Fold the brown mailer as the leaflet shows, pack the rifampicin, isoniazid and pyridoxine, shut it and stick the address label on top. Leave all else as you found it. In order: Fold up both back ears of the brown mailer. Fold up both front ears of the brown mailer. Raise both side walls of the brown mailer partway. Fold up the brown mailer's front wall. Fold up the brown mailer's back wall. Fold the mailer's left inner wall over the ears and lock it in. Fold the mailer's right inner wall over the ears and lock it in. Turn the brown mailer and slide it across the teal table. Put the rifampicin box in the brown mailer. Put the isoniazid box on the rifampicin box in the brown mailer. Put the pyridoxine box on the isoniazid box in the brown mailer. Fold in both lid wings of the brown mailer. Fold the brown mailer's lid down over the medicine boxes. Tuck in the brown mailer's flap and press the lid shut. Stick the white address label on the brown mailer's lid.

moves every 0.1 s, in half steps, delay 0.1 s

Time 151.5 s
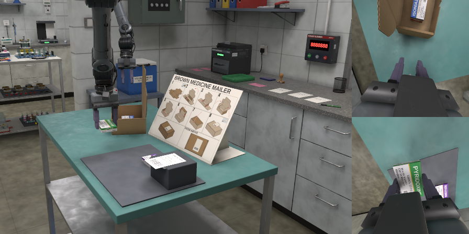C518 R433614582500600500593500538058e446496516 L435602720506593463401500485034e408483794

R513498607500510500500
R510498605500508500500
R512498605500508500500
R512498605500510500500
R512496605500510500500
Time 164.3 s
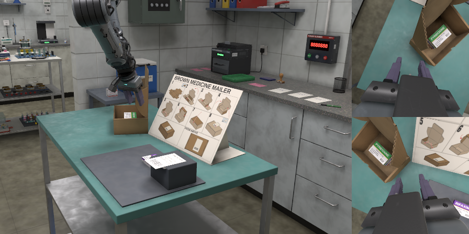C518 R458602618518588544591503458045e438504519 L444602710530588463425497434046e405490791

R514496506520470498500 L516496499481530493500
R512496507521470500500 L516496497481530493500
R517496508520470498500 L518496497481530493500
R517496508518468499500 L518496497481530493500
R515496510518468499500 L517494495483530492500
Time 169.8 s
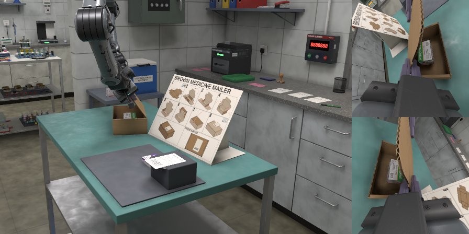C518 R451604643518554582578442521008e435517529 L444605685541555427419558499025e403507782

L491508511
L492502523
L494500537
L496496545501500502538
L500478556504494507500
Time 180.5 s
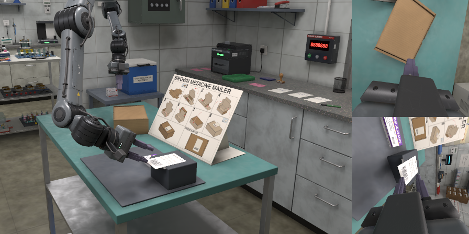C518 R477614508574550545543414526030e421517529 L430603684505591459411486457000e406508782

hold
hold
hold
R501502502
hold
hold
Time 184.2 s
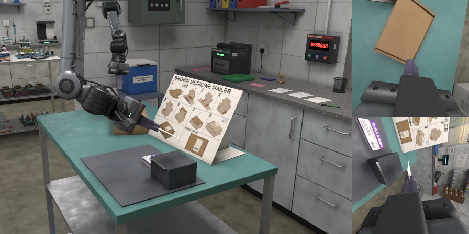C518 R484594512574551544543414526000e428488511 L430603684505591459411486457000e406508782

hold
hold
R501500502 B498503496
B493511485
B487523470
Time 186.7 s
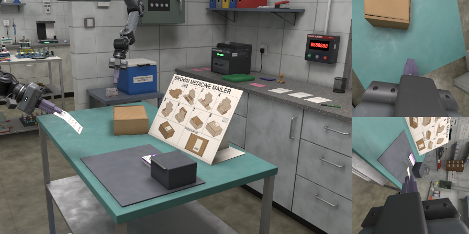C518 R400594556586550509550413505000e346485564 L419603723488591461401486499000e439508821

R539502597499498498500
R539504597
R539504599
R539504599501498498500
R539504597
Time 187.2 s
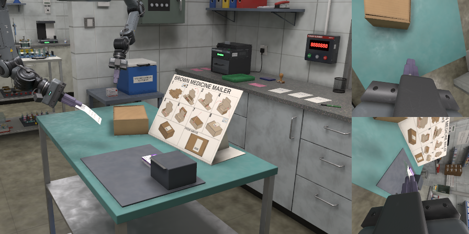C518 R411595583587549510549413506000e346488565 L419603722488591461401486499000e439508821

R539504597
R541504596500498500500
R541504596501496498500
R539504597
R539506597
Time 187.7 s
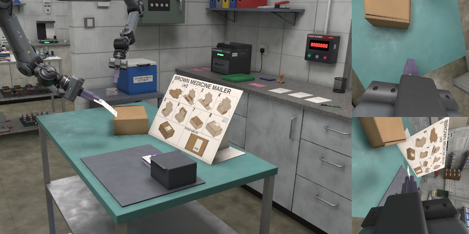C518 R422596609587547512547412507000e344498571 L419603722488591461401486499000e439508821

R539506597
R539506597499498498500e507558538
R539506597
R540506595 L505500494500502500500
R538506595502498499500 L521506465503512497500
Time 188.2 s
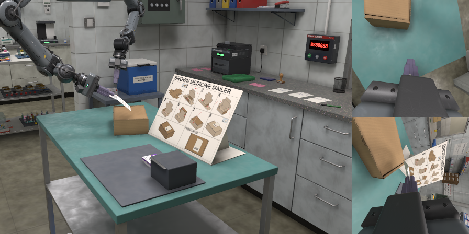C518 R433598636588546513546411507000e345515583 L419603722488591461401486499000e439508821

R538512593 L540510430506522492500
R531536570499498498500 L551510410508526491500
R518558549 L551512412510526491500
R507552523 L549512413510526491500
R495536506 L547512413508526491500
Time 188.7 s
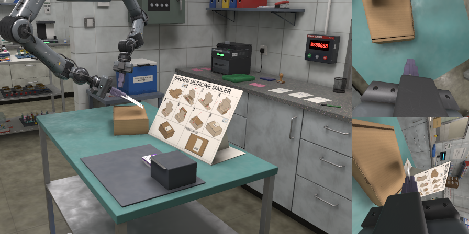C518 R441608656588545514544411507000e349528598 L431606700487595471403493521000e448527797

R487528498 L549512413508526491500
R484526496 L547512413508526491500
R484524496 L548514415508526491500
R486526496 L548520415508526491500
R489528499 L547532419507516494500
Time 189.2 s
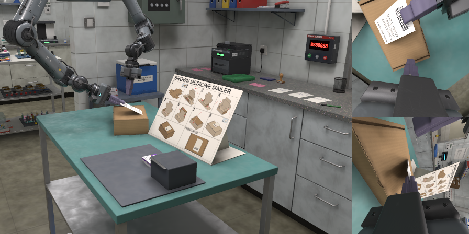C518 R438615656588545514544411508000e349530602 L444610679489597480409498542000e457534765

R491528498 L544544423
R492528500 L541550427
R494526500 L539550432
R496516501 L524538460
L507522490
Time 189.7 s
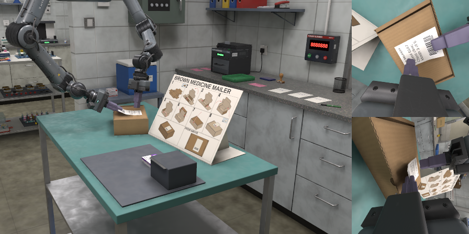C518 R436622655588545514544411507000e350532606 L455622658489598482412499547000e459533744

L501514504
R500500500 L501512502
L500510500
hold
hold
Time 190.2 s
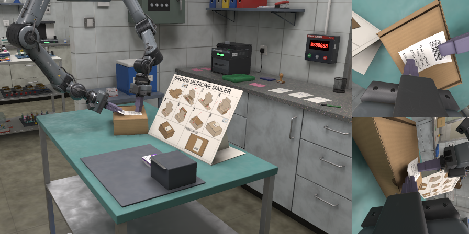C518 R436622655588545514545411507000e350532606 L455624658490598482412499547000e459533744

hold
hold
R501498496
hold
hold
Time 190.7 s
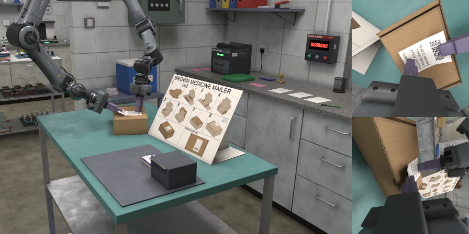C518 R436622655588545514545411507000e350532605 L455624658490598482411499547000e459533743

hold
hold
R499496498500500500512
R499492498
hold
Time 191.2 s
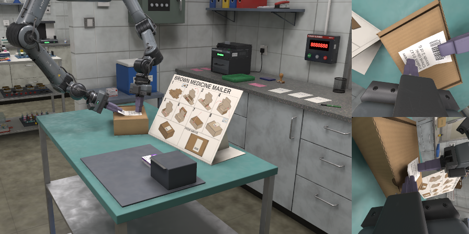C518 R436622655588546514545411508000e350532605 L455624658490598482411499547000e459533743

hold
hold
R494500500
R485500498
R474498497 L499508504
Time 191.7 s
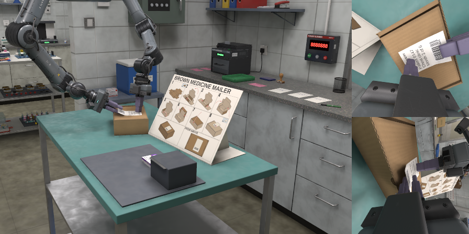C518 R435621655588545514545411508012e349531604 L455624658490598482412499547000e459533743

R467496495 L499496504
R465494496500500500540 L492486502
R457480494500500500540 L461488495
R448464492500500500540e476472474 L434498488
R443456490500500500540 L445508491
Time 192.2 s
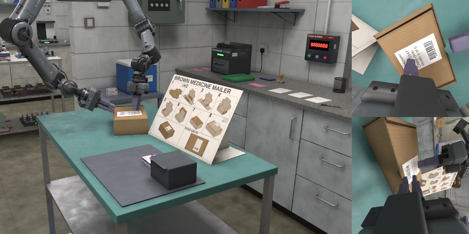C518 R422615653588546514545411508023e343526600 L446622657490598482411499546000e456534744

R449452490502500499540 L482512497
R456448492501500498530 L502514501
R457450494 L500512500
R472470496 L498510501
R491490498500500500500
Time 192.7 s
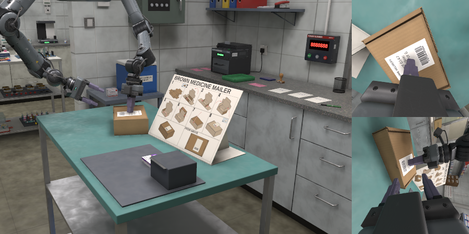C518 R411604651588545515545411507060e337517593 L445624657490598482411499546000e455535744

hold
L498508501
L498496501
L491486498
L463486494
L438496489
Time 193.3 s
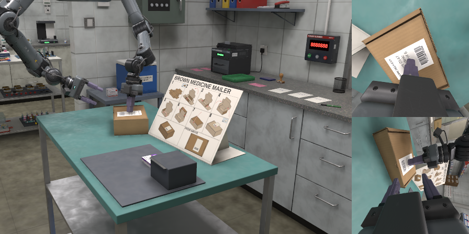C518 R412604651588545515545411507060e337517593 L442622656490598482411499546000e454535744

L450504492
L484508496
L502510501
L500510500
L498512501
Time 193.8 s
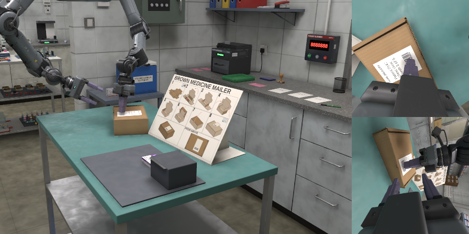C518 R412604651588545515545411507060e337517593 L436624655490598482411499546000e451536743

L500510500
L502510501
hold
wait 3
L502486501e507496504
L503460503500500500540e510496512
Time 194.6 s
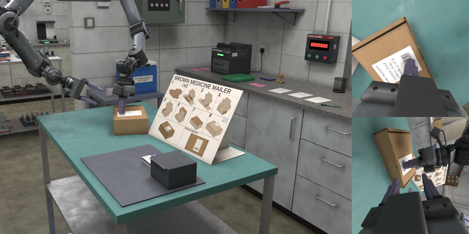C518 R411604651588545515545411507060e337517593 L436623655490598482411499546000e452536743

L506440515498500501540
L510438533500500500540
L516452556500500500540
L523470572500500500540
L527478584500500500540
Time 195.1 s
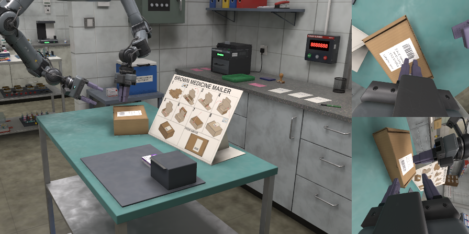C518 R412604651588545515545411507060e337517593 L439610667490598482411500546032e454536756

L528478581500500500528
L526478582
L524478576
L515488546
L506498515
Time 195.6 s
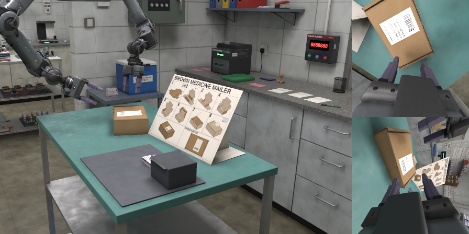C518 R412604651588545515545411507060e337517593 L446604686490598481411500546060e456532774

L499500498
hold
hold
hold
hold
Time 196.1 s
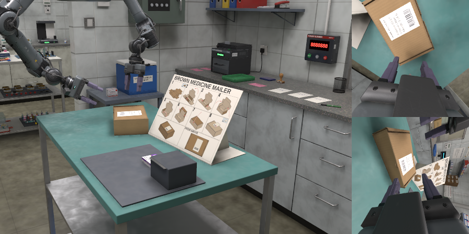C518 R412604651588545515545411507060e337517593 L446604686490598482411500546060e456532774

hold
hold
hold
hold
hold
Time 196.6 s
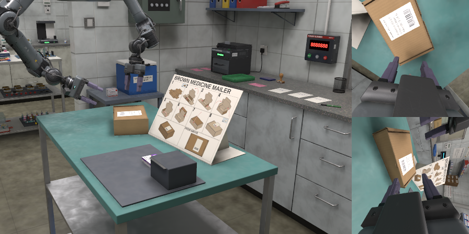C518 R412604651588545515545411507060e337517593 L446604686490598482411500546060e456532774

done
